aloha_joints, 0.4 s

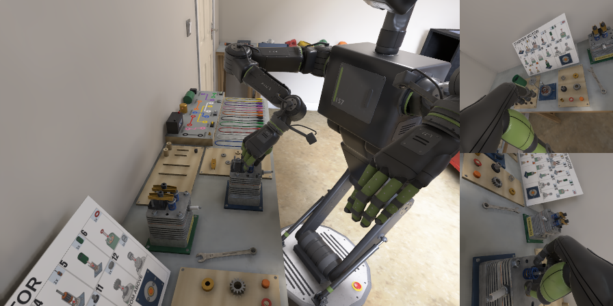R joints 93 21 -107 125 43 -91 85, 417 -49 141, 13 -30 -94, 95 31 4, 19, tips 15 23 124, 15 70 125, 6 44 68, -10 41 60, -22 40 55. L joints 54 71 -16 123 76 -102 37, 405 345 339, 0 0 -100, -100 0 0, 96, tips 15 12 123, 21 -106 124, 4 -106 125, -13 -107 122, -28 -104 102. Torso joints 445. Base. Camera 780 530 652, -36 -74 -56, -90 43 2
[0.948, 1.232, -0.271, 2.152, 1.323, -1.785, 0.652, 1.00, 0.015, 0.012, 0.123, 0.021, -0.106, 0.124, 0.004, -0.106, 0.125, -0.013, -0.107, 0.122, -0.028, -0.104, 0.102, 1.624, 0.373, -1.868, 2.178, 0.747, -1.595, 1.478, 0.20, 0.015, 0.023, 0.124, 0.015, 0.070, 0.125, 0.006, 0.044, 0.068, -0.010, 0.041, 0.060, -0.022, 0.040, 0.055, 0.445, 0.000, 0.000, 0.000]

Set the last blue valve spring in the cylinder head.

[0.948, 1.232, -0.271, 2.152, 1.323, -1.785, 0.652, 1.00, 0.015, 0.012, 0.123, 0.021, -0.106, 0.124, 0.004, -0.106, 0.125, -0.013, -0.107, 0.122, -0.028, -0.104, 0.102, 1.647, 0.382, -1.842, 2.190, 0.781, -1.606, 1.462, 0.19, 0.015, 0.024, 0.124, 0.015, 0.069, 0.125, 0.006, 0.044, 0.074, -0.010, 0.041, 0.065, -0.021, 0.040, 0.059, 0.445, 0.000, 0.000, 0.000]
